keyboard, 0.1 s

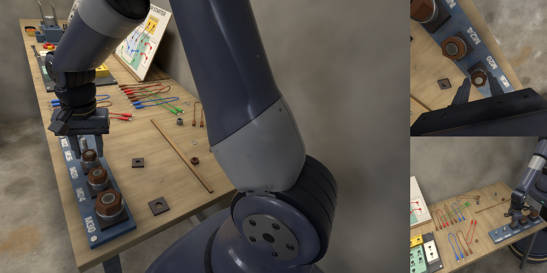R -240 414 434, -1 100 0, -96 0 -28, 40. Base. Camera 483, 9 59 80, 99 -15 0

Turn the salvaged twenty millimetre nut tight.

> x40
